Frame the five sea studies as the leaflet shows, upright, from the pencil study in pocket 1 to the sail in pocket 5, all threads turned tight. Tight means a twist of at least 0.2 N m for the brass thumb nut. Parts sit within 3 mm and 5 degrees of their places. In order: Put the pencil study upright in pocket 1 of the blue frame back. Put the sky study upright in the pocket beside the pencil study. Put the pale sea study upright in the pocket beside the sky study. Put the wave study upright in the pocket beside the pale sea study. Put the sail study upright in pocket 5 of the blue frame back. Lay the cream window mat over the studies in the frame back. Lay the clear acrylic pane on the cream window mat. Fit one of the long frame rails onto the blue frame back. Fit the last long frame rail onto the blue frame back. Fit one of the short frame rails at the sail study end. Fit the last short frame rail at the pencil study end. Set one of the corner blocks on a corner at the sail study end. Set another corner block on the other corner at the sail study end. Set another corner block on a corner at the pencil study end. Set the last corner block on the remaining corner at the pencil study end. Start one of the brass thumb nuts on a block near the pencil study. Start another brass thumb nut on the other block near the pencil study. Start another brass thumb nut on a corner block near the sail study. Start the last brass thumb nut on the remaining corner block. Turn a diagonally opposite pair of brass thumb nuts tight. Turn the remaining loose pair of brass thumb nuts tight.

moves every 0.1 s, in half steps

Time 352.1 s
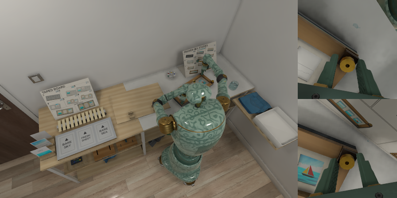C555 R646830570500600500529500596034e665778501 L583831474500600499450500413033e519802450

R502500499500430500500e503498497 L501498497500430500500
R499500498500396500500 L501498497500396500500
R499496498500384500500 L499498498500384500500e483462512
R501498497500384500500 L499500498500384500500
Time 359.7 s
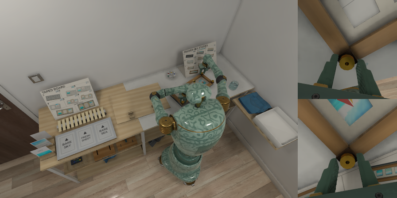C555 R646830571500600501404500471034e665781500 L583831474500600499600500498033e512781455

R499498498499382498500 L501498497500384500500
R502500499499382498500 L501498497500384500500
R500498500500380500500 L500498500501382502500
R499498498500382500500e502500499 L500500500501384502500e501462504
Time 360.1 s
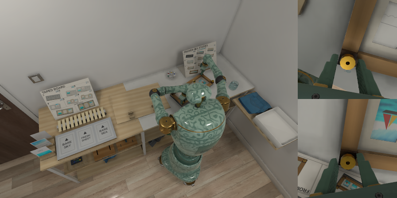C555 R646830570500600500460500408034e664782500 L583831473500600499567500574033e512772456

R499498498500384500500 L501498497500386500500
R500498500500384500500 L501498497500386500500
R500498500500382500500 L499498498500382500500
R502500499500382500500 L499498498500384500500
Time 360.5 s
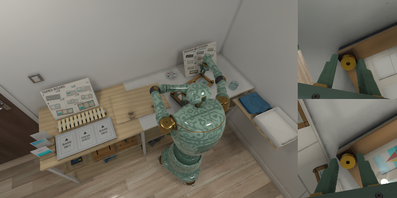C555 R646830571500600500543500409034e663783500 L583831474500600500489500599033e513764457

R501500497500382500500 L501498497500384500500e508462499
R499498498502382499500 L501498497500384500500
R500498500502406499500 L499500498500384500500
R500498500500452500500 L499498498500384500500
